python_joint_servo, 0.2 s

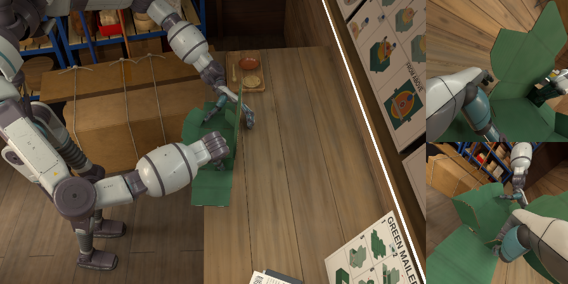R joints 60 38 -60 82 89 -63 -70, 712 -132 43, 19 1 -98, -9 100 -1, 0, tips 21 48 152, 25 64 155, 9 55 78. L joints 76 44 -106 78 16 21 124, 723 99 31, -16 -86 -49, -98 18 0, 119, tips 22 32 141, 30 -148 142, 6 -148 143. Torso joints 558. Base. Camera 826 -1171 1278, -9 68 -73, 100 8 -5
right.servo_j([1.041, 0.668, -1.045, 1.439, 1.552, -1.098, -1.216])
right.gripper.move(0.000)
right.move_thumb(0.021, 0.048, 0.152)
right.move_index(0.025, 0.064, 0.155)
right.move_middle(0.009, 0.055, 0.078)
left.servo_j([1.328, 0.773, -1.850, 1.355, 0.276, 0.368, 2.168])
left.gripper.move(0.119)
left.move_thumb(0.022, 0.032, 0.141)
left.move_index(0.030, -0.148, 0.142)
left.move_middle(0.006, -0.148, 0.143)
torso.move(0.558)
base.move(0.000, 0.000, 0.000)

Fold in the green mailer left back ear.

right.servo_j([1.036, 0.657, -1.048, 1.416, 1.553, -1.100, -1.230])
right.move_thumb(0.026, 0.079, 0.138)
right.move_index(0.032, 0.032, 0.138)
right.move_middle(0.009, 0.055, 0.079)
left.servo_j([1.331, 0.771, -1.852, 1.351, 0.275, 0.370, 2.171])
left.move_thumb(0.022, 0.031, 0.141)
